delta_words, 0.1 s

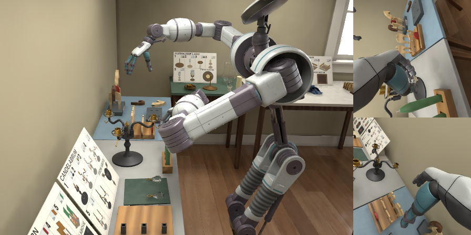R -198 482 1918, 1 100 0, -81 0 -59, 119, tips 21 -14 152, 30 130 154, 6 130 154. L -28 729 1619, -51 77 -38, 56 -4 -83, 25, tips 22 -35 153, 33 -80 155, 9 -80 154. Base. Camera 1653, 2 37 93, 100 -4 0

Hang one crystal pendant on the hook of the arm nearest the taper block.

R right 0t500500500i500500500m500500500 L left 7 down 7 near 3 tipaway 1 close 14t501489497i499506498m500505498 B500500500
